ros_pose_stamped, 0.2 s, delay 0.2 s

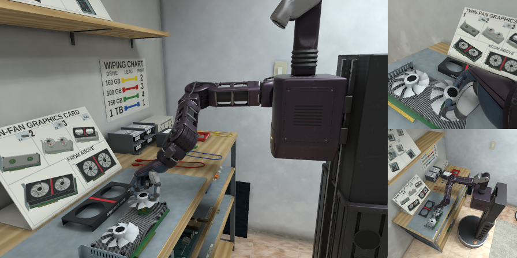R 469 181 71, 2 46 -89, 100 -5 -1, 17, tips 14 19 91, 14 58 91, 5 38 53, -9 36 47, -18 35 43. Base. Camera 176 749 442, 23 -93 -27, -97 -23 -3
pose: {position: {x: 0.4688, y: 0.1810, z: 0.0713}, orientation: {x: -0.704, y: -0.670, z: -0.167, w: 0.164}}
gripper: {position: 0.0170}
thumb: {thumb_x: 0.0139, thumb_y: 0.0185, thumb_z: 0.0907}
index: {index_x: 0.0141, index_y: 0.0585, index_z: 0.0911}
middle: {middle_x: 0.0053, middle_y: 0.0379, middle_z: 0.0531}
ring: {ring_x: -0.0087, ring_y: 0.0358, ring_z: 0.0469}
little: {little_x: -0.0183, little_y: 0.0348, little_z: 0.0431}
base: {forward: 0.0000, left: 0.0000, turn_left: 0.000}

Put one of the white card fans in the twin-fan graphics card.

pose: {position: {x: 0.4693, y: 0.1862, z: 0.0600}, orientation: {x: -0.703, y: -0.671, z: -0.169, w: 0.165}}
gripper: {position: 0.0018}
thumb: {thumb_x: 0.0152, thumb_y: 0.0310, thumb_z: 0.0862}
index: {index_x: 0.0164, index_y: 0.0452, index_z: 0.0857}
ring: {ring_x: -0.0090, ring_y: 0.0351, ring_z: 0.0472}
little: {little_x: -0.0180, little_y: 0.0349, little_z: 0.0432}
